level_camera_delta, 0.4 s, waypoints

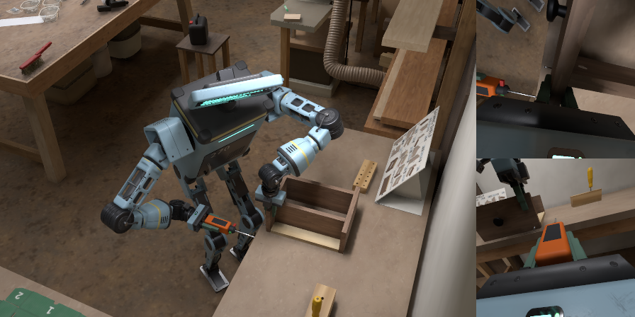R -154 1505 1232, 90 -1 -44, -44 1 -90, 42. L 57 1442 1236, 0 100 0, 92 0 -40, 18. Base. Camera 2312, -3 68 73, 100 5 0

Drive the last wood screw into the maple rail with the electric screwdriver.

R511514569500500500490 L498500499500502499482 B500500500
